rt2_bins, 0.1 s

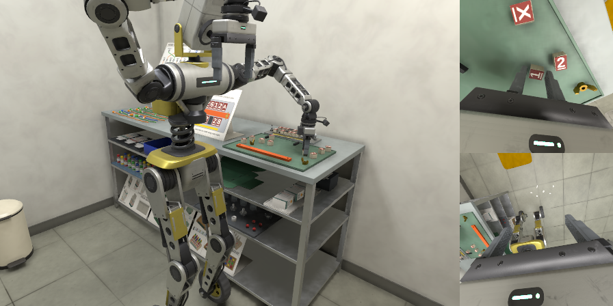R 365 -173 1267, 0 0 -100, 0 -100 0, 110. L 280 478 884, 0 0 -100, 57 -82 0, 37. Base. Camera 839 -754 1326, -60 73 -34, 76 64 2

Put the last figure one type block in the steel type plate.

0 128 128 128 128 128 128 0 128 128 127 128 127 128 221 128 128 128
